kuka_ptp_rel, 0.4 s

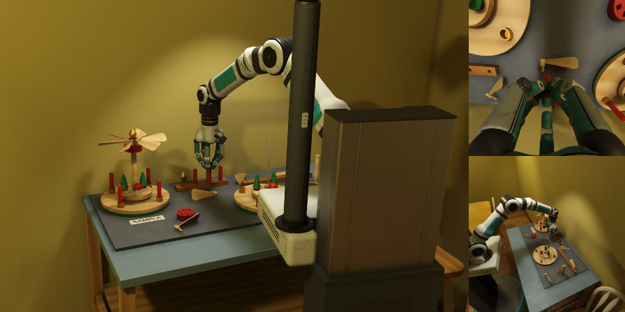R joints -24 46 76 0 59 -29, 651 263 122, -1 0 -100, 60 80 0, 8, tips 0 -13 146, 12 -4 147, 7 10 147, -7 10 146, -11 -4 147. Torso joints 647. Base. Camera -1111 563 772, 92 -20 -33, -21 -98 2

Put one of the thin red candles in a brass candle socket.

PTP_REL {A1 5.50, A2 -11.65, A3 19.11, A4 -0.39, A5 -8.32, A6 -4.23}
GRIP(0.0)
